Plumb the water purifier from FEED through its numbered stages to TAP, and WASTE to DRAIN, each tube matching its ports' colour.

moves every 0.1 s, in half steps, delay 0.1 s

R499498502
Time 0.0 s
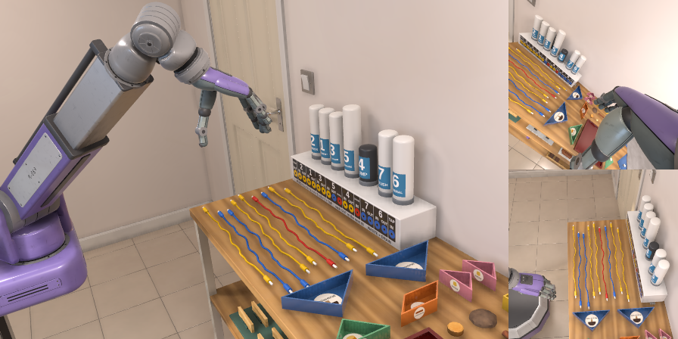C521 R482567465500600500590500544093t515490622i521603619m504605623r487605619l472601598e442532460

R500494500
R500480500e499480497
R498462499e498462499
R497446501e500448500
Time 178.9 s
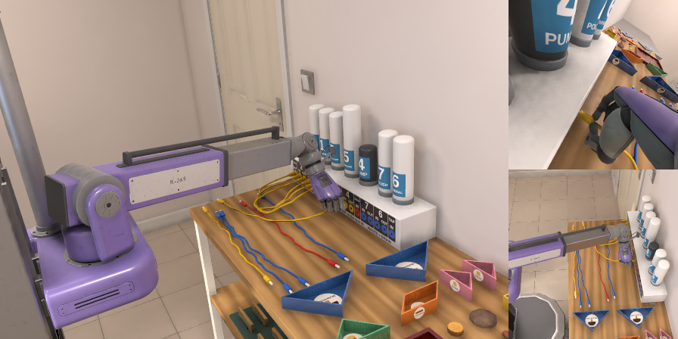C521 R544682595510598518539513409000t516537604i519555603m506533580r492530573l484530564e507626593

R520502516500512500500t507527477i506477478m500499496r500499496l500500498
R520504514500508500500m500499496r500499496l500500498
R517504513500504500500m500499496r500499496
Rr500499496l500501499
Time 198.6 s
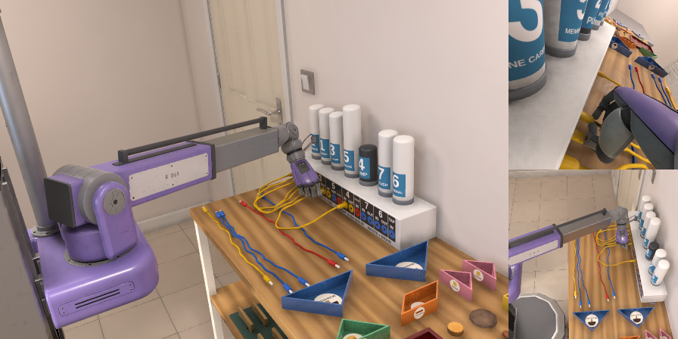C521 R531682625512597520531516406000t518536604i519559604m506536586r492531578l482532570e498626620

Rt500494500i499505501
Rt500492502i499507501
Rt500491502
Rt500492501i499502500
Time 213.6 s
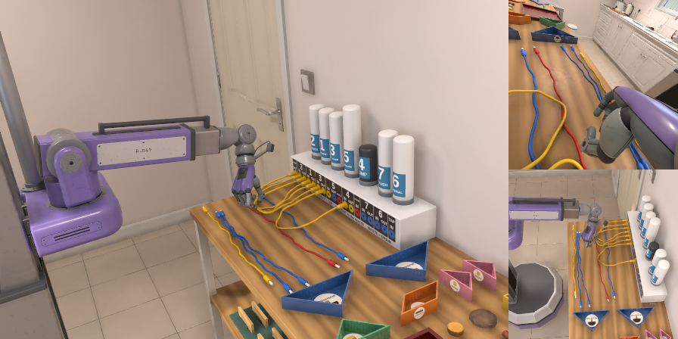C521 R484674597530595499455513412006t517530605i518566605m506536587r491532578l482532570e457619612

R503500356497540501500
R501498355497540501500
R501500355497538501500
R502504358497538501500
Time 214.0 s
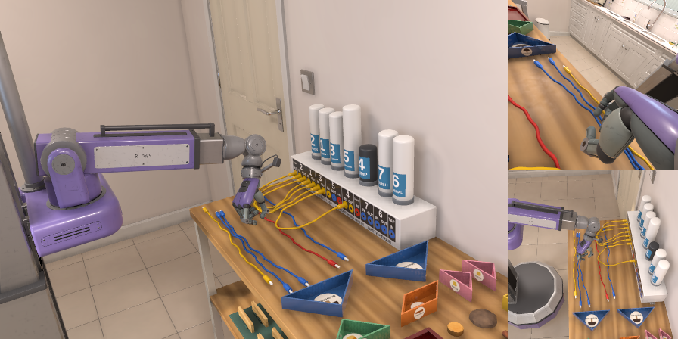C521 R485674566528596490431512429006t517530605i518566605m506536587r491532578l482532570e464619584

R503510362497538501500
R503518367497538501500
R502524381497532501500
R501528402497526501500
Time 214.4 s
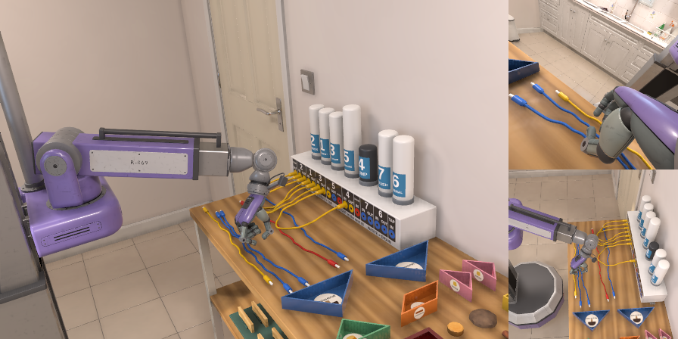C521 R485677540523596483416511447006t517530605i518566605m506536587r491532578l482532570e471622563

R501522430497520501500
R502516454498512499500
R502508477498506499500
R499502491
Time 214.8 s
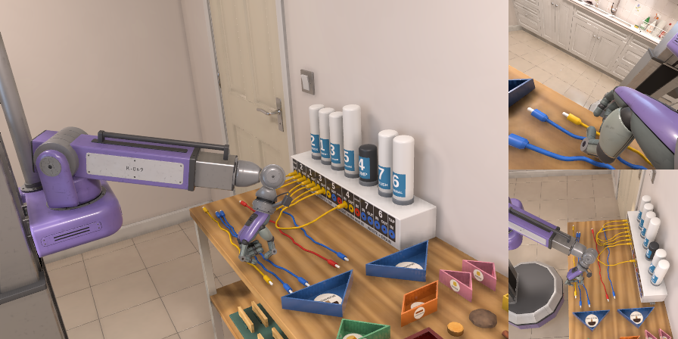C521 R485681527521596480410511457006t517530605i518566605m506536587r491532578l482532570e474625553

hold
hold
R500500500
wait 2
R499502502
hold
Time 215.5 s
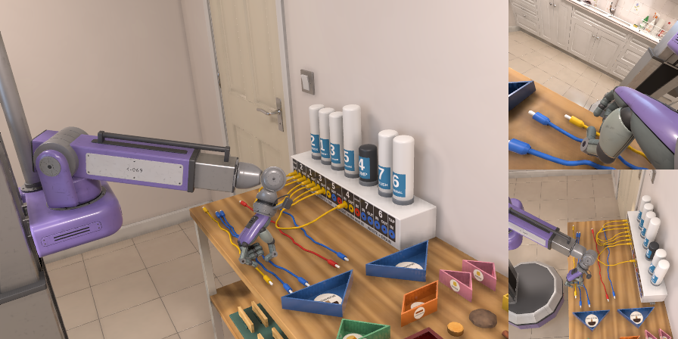C521 R485681527521596479410511458006t517530605i518566605m506536587r491532578l482532570e474626553

hold
hold
R502504494
R504510489
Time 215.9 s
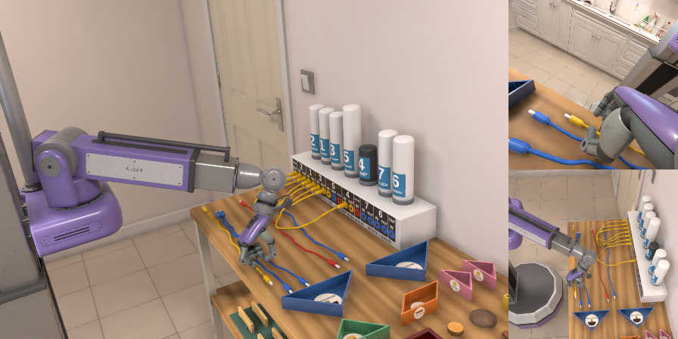C521 R485681527521596479410511458006t517530605i518566605m506536587r491532578l482532570e474626553

R506520479
R507526475
R507530477
R506528483
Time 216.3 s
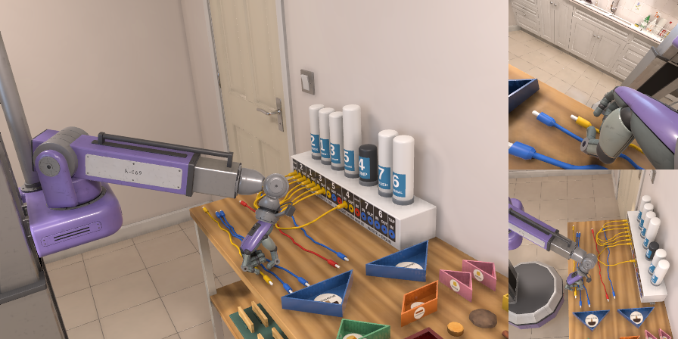C521 R487686522521596479410511458006t517530605i518566605m506536587r491532578l482532570e476630550

R501524492
R500520496
R500514500
R500510500
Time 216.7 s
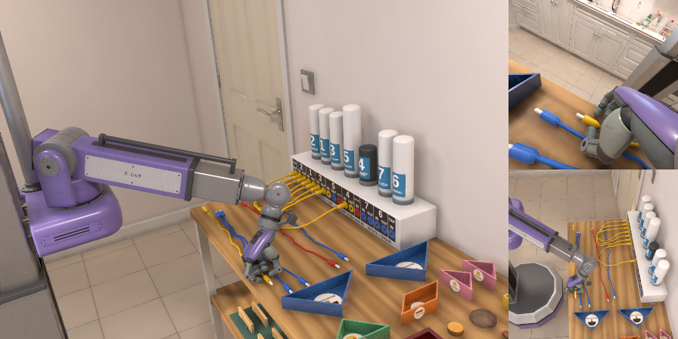C521 R487690521521596479410510458006t517530605i518566605m506536587r491532578l482532570e476633549

hold
Rt501502499i500499501
R502506501t500506500i500497501
hold
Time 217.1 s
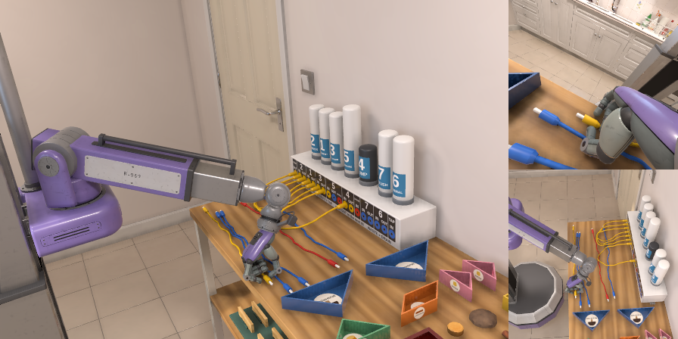C521 R487690521521596479410510458005t517530604i518565604m506536587r491532578l482532570e476634549

Ri500497501
Rt500499499i500496500
Rt500498499i500496500
Ri501496499
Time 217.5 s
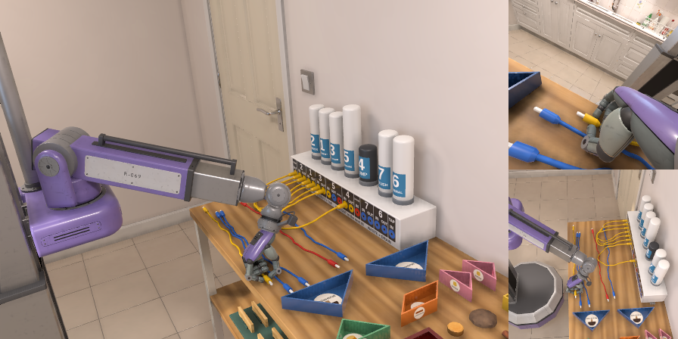C521 R487691521521596479410511458001t518532604i519560604m506536587r491532578l482532570e476634549

Ri501496499
Rt501505498i501496498m500500499
Rt502517493i503487491m500499496r500499496l501499497
Rt503526485i505480482m500498496
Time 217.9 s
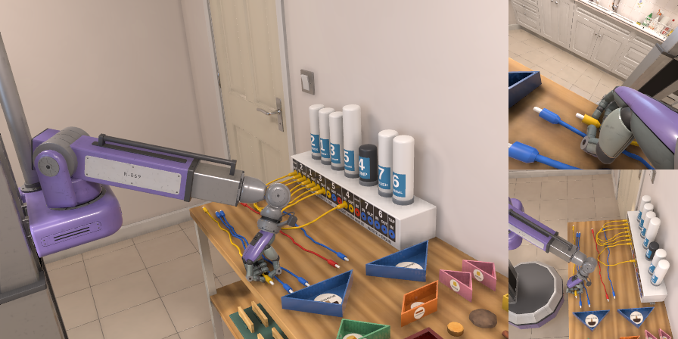C521 R487691522521596480410511458000t518533603i519557603m506536585r491532578l482532570e476634549

Rt503528482i506477479m500498496r500499496l502499496
Rt503528480m500498496r500499496l502500496
Ri505478481m500498496r500499496l502500496
Rt503528478m500499496r500499496l501500496
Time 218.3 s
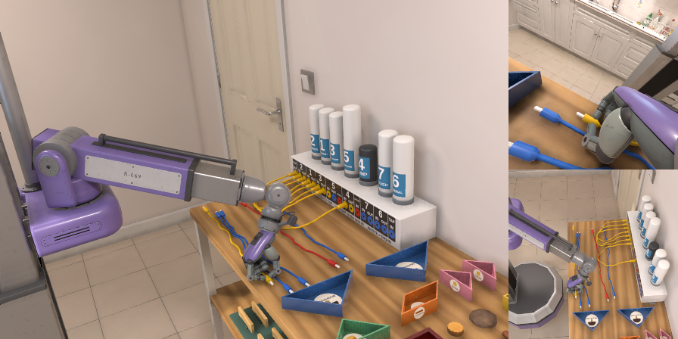C521 R487691522521596479410511458000t518535605i520555602m507533580r492530573l483531564e476634549

Ri506478480m500499496r500499496l501499496
Rm500499496r500499496l500499496
Ri506477479m500499496r500499496l500500496
R496502499t504528477m500499496r500499496
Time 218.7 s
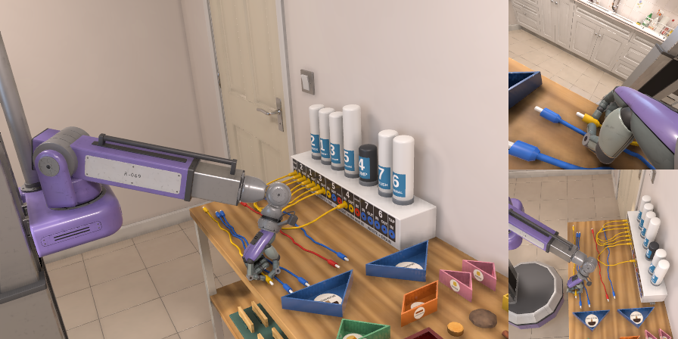C521 R487691522521596479410511458000t518536605i519556602m507532576r492529569l483530559e476634549

R496498499m500499496r500500496
R496488499
R498474499t503528476m500500497r500500496l501500499
R500452500t503527477i506477479
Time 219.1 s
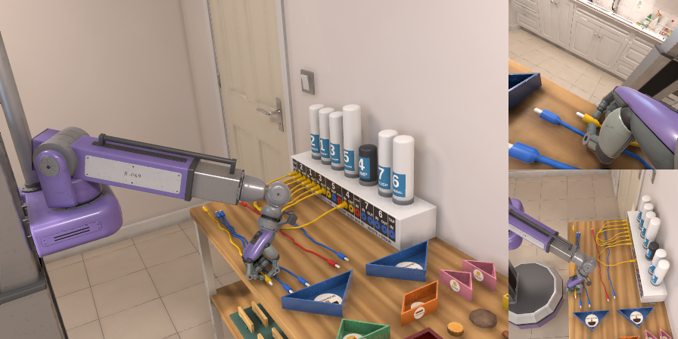C521 R487689521521596479410511458000t518536606i519556603m507531572r492529566l483531557e476632549

R500432500496500499500t503523482i505480484m500500497r500500496l500500498
R499410502491500495500t502519486i504483488m500500497r500500496l500500498
R499390502485500490500t502517487i504484489m500500498r500500497l500500499
R499374504478498485500t502520484i504482486m500501500r500500499l501500501
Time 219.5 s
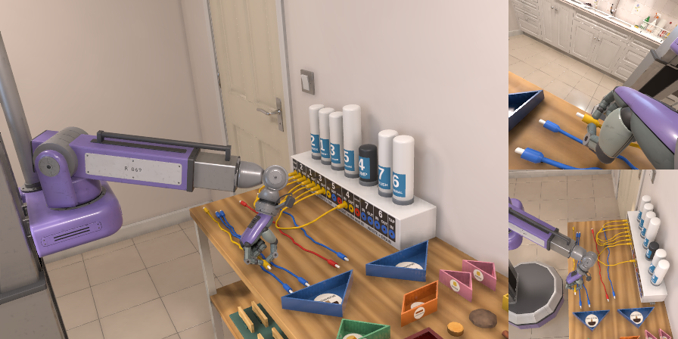C521 R487673521524594475410511457000t518536606i519556603m507532568r492528562l483531554e474619551

R499362504472498483500t503523482i505480484l501500502
R499356504470498482500t503525479i505478481
R499352504469500480500t504527477i506477479
R499354504467500479500t504528475i506476477l500500502
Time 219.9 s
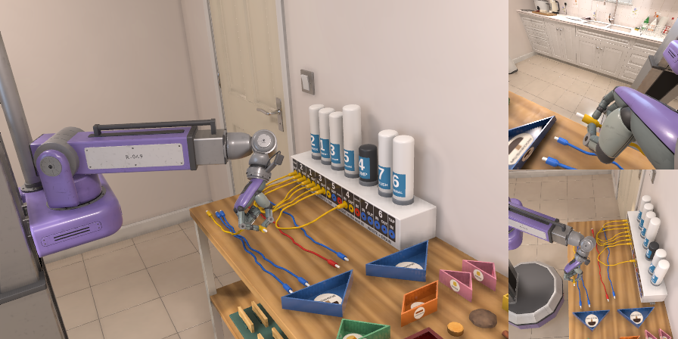C521 R488646522534585459412514454000t517536606i519556603m507532569r492528563l483531555e468601558

R500354504468500477500
R500352504468500477500
R500354504470500478500
R499352504468500477500
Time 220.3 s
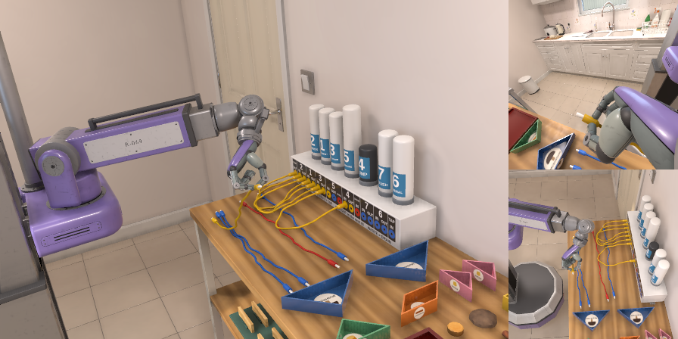C521 R488618522545570444414517451000t518536606i519556603m507532569r492528563l483531556e463584565

R500352504468500477500
R500354504468500477500
R501354503470502478500
R502362505472498479500
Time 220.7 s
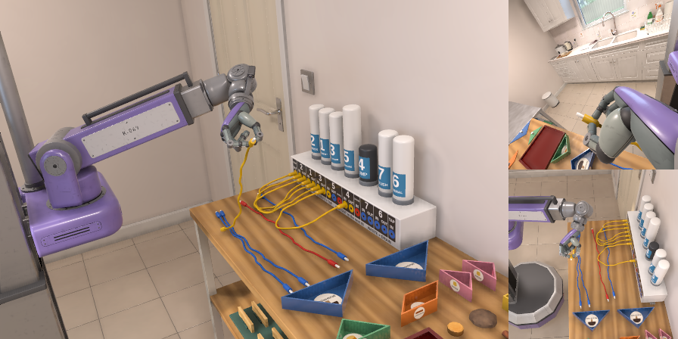C521 R488589523554551433417519448000t518536606i519556603m507532569r492528563l483531556e460569570

R507378509475490480500
R517404517479478483500
R527434525485464488500
R535464532490452492500
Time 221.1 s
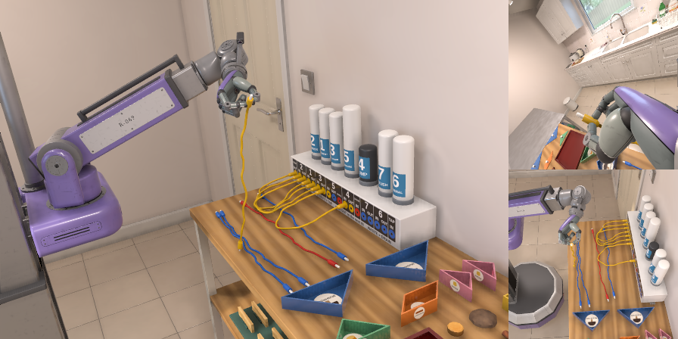C521 R492570526567536435426520436000t518536606i519556603m507532569r492528563l483531556e456559574

R539484538494442498500
R549492540496438500500
R559492542497436501500
R569488543497436501500
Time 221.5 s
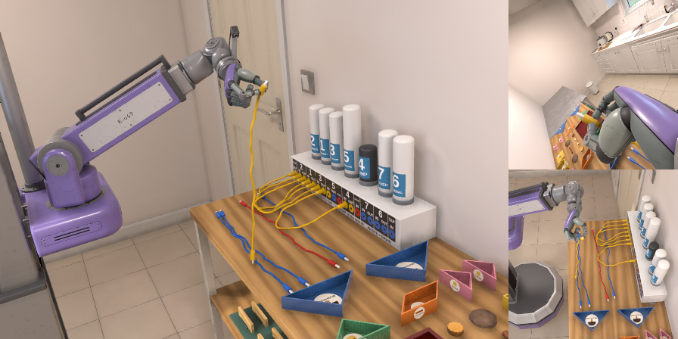C521 R500567533585534459451519415000t518536606i519556603m507532569r492528563l483531556e448559575

R573486545498436499500
R573486545496434499500
R567488543496434499500
R558492539496434499500
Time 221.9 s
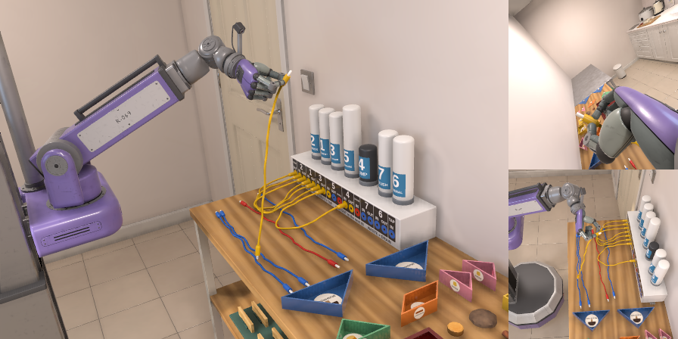C521 R516565544594534501495517402000t518536606i519556603m507532569r492528563l483531556e446558569

R548498537498434499500
R538502536498436499500
R523502524498454499500
hold
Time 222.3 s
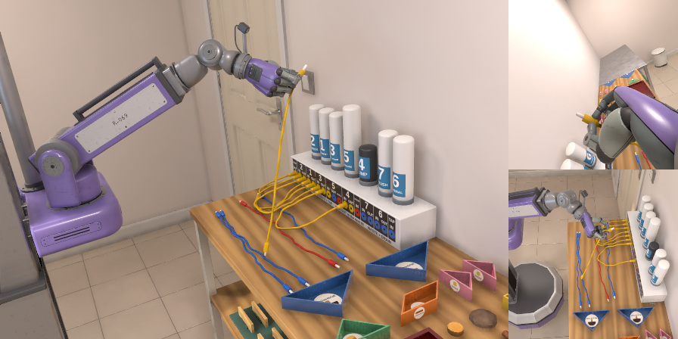C521 R523565552587534536532515407000t518536606i519556603m507532569r492528563l483531556e447558560

R499498502501492498500
Rt504524480i506478481l501500500
Rt503520484i504481485m500499499r500500498l501500499
Rt502516488i503484489
